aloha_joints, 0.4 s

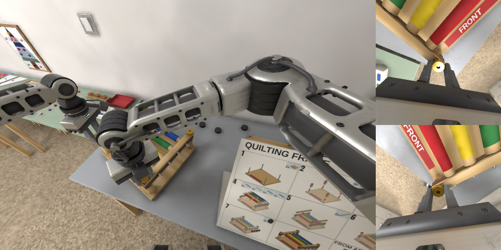R joints 92 -11 -103 93 -89 77 67, 291 132 133, 0 0 -100, 60 -80 0, 29. L joints 71 63 -76 92 81 -87 -67, 457 357 132, 0 0 -100, -100 9 0, 29. Torso joints 430. Base. Head 0 45. Camera 121 0 525, 71 0 -71, 0 -100 0
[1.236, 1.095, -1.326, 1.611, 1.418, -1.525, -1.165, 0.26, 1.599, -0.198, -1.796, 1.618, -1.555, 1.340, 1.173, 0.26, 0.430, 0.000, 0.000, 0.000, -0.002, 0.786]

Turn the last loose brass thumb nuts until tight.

[1.232, 1.091, -1.331, 1.606, 1.413, -1.516, -2.071, 0.00, 1.599, -0.201, -1.809, 1.611, -1.552, 1.329, 2.078, 0.00, 0.433, 0.000, 0.000, 0.000, -0.001, 0.786]
